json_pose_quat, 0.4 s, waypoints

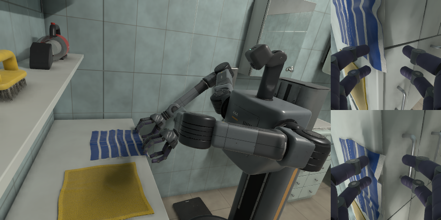R 439 -489 855, 77 0 -63, -63 -1 -77, 58, tips 22 -39 176, 22 39 176, -22 39 176, -22 -39 176. L 440 -259 857, 77 0 -64, -64 0 -77, 58, tips 22 38 176, 22 -38 176, -22 -39 176, -22 39 176. Camera 690 588 1445, -32 -88 -35, -95 30 11
{"right": {"position": [0.439, -0.489, 0.855], "rotation": [0.301, -0.641, 0.637, -0.303], "gripper": 0.058, "thumb": [0.022, -0.039, 0.176], "index": [0.022, 0.039, 0.176], "middle": [-0.022, 0.039, 0.176], "ring": [-0.022, -0.039, 0.176]}, "left": {"position": [0.440, -0.259, 0.857], "rotation": [0.299, -0.639, 0.641, -0.301], "gripper": 0.058, "thumb": [0.022, 0.038, 0.176], "index": [0.022, -0.038, 0.176], "middle": [-0.022, -0.039, 0.176], "ring": [-0.022, 0.039, 0.176]}}

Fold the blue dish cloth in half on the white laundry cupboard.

{"right": {"position": [0.455, -0.524, 0.858], "rotation": [0.300, -0.638, 0.642, -0.300], "index": [0.022, 0.038, 0.176]}, "left": {"position": [0.456, -0.227, 0.860]}}
